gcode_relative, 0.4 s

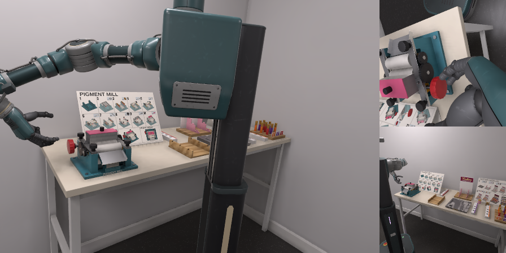R 481 -260 968, -55 -81 -21, -28 41 -86, 74, tips 15 3 124, 24 91 126, 6 91 126, -10 40 66, -22 39 59. Base. Camera 120 599 1213, -15 -96 -24, -99 13 9

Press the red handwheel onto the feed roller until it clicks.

G91 G1 X-6.4 Y31.0 Z6.4 A0.0 B0.0 C0.0 S75.0
